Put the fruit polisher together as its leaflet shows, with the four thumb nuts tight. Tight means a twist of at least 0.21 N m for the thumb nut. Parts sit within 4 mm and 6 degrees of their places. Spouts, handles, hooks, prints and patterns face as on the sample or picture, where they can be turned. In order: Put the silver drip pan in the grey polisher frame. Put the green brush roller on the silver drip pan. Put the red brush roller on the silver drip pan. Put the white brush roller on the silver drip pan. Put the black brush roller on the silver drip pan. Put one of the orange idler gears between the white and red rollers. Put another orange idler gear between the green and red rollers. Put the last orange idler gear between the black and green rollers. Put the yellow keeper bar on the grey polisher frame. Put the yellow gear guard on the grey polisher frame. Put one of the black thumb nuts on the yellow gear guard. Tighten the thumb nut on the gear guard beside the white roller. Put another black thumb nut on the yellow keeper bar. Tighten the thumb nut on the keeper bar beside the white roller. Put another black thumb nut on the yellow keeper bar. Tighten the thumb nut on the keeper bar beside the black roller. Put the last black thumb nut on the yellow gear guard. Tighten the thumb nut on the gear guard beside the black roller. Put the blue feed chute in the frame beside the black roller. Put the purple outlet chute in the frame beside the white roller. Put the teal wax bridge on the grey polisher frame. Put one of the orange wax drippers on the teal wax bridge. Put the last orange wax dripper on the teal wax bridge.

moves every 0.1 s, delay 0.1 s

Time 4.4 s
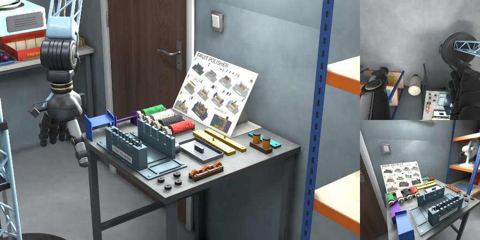C524 R421687633501600501438500579152t500408676i530590678m500590678r470590678e421538716

hold
R500500500
R503500501
R508501502499499499500
R515502503498499498500
R521502505497499497500
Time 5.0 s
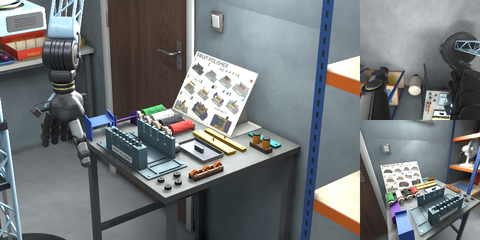C524 R424688633502600500438501578152t500408676i530590678m500590678r470590678e421538716

R528503506497499496500e507499509
R534503508497498495500e509500510
R539504509496498494500e510500512
R543503512495498494500e510498514
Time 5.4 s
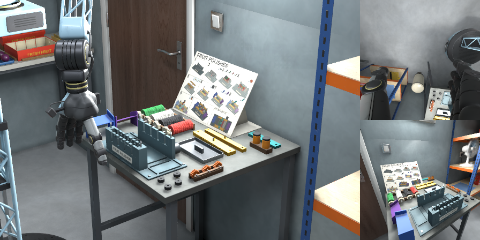C524 R436689636507600496437508577152t500408676i530590678m500590678r470590678e424538719

R547503515494498494500e511498516
R551502518494497493500e512498518
R554503521494498492500e513498519
R556502524494498492500e513498521
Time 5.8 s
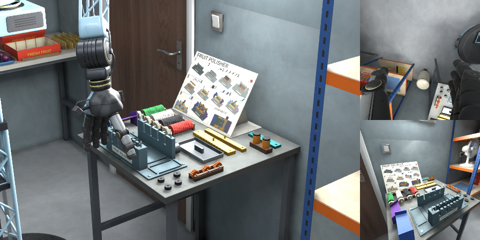C524 R455690642517598489435519574152t500408676i530590678m500590678r470590678e428537726

R558502528494499493500
R558501532493499493500
R558501536493499493500e513496526
R555500539493500494500e514497529
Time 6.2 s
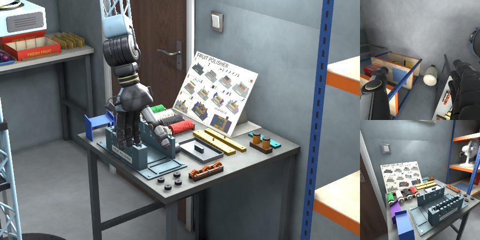C524 R479691654526594481437532571152t500408676i530590678m500590678r470590678e434537735

R554500544494501494500e514498531
R551501549494501495500e512497531
R546501553494501496500e512497532
R541501556495502497500e511497532
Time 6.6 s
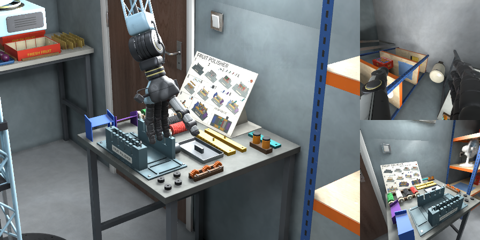C524 R500691672533590473440542568152t500408676i530590678m500590678r470590678e440536748

R537500555496503498500e509497531
R533499550496503499500e508498529
R529497545497503499500e507498526
R525497541498503499500e505498523
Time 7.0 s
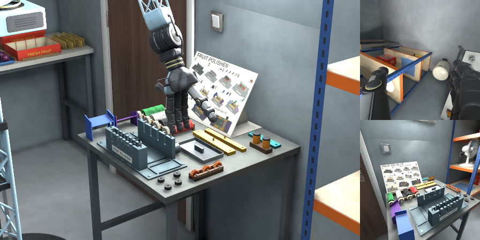C524 R514691694534588466444548568152t500408676i530590678m500590678r470590678e444535760

R522496538499503500500e504498520
R519496538499503501500e503499518
R517496540500504502500e502498518
R514498543501503502500e502498518
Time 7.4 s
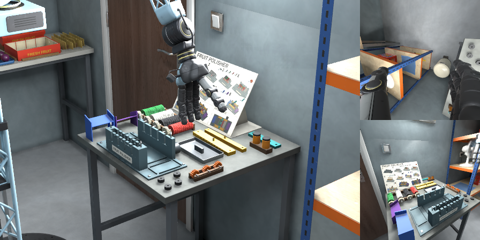C524 R523690710532587463447549569152t500408676i530590678m500590678r470590678e445534769

R512498543502503503500e502498517
R509499545503503504500e502498516
R507500547504503504500e501498515
R504501549505502505500e501498514
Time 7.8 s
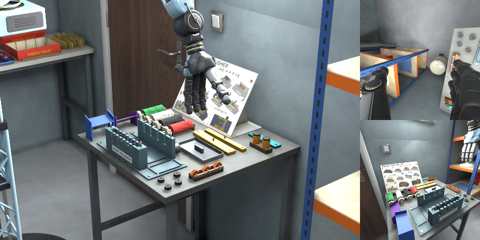C524 R527689728526590464448544573152t500408676i530590678m500590678r470590678e446533776

R503501550506501505500e500498514
R501501551506501505500e500498513
R499501550507501506500e500499513
R498500551507500506500e500498512
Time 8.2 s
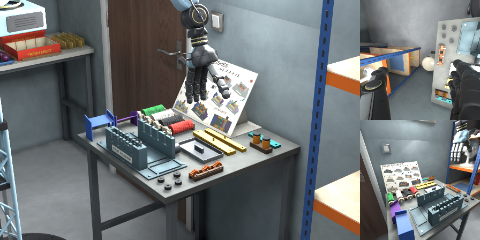C524 R527690748519594471447535577152t500408676i530590678m500590678r470590678e446533783

R497500550508500506500e500499511
R497500549508500505500e500499510
R496500548508500505500e500500509
R495499545507499505500e499499508
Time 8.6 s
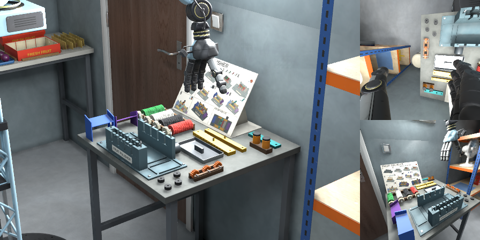C524 R526690769512597481445523580152t500408676i530590678m500590678r470590678e446532788

R495498543507499505500e499499508
R495497540507499505500e500499507
R495497537507499504500e500499506
R496498533507498503500e500500505
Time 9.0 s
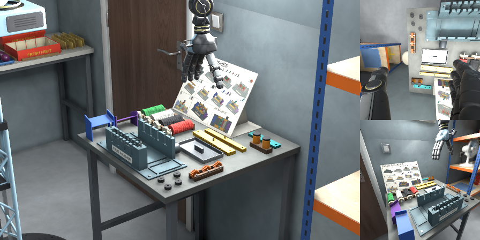C524 R523689786505599490442511581152t500408676i530590678m500590678r470590678e446531792

R496498529506498503500e500500505
R497497524505499503500e500500504
R497498520504500502500
R497499515503499502500
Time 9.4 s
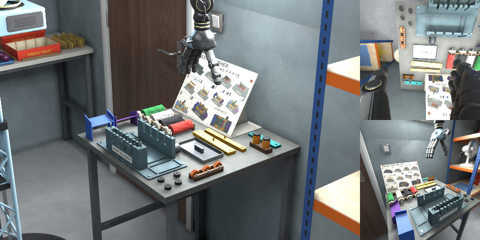C524 R521688798501600497441503580152t500408676i530590678m500590678r470590678e445531795

R498499510
R499499505
R499500502501500500500
hold
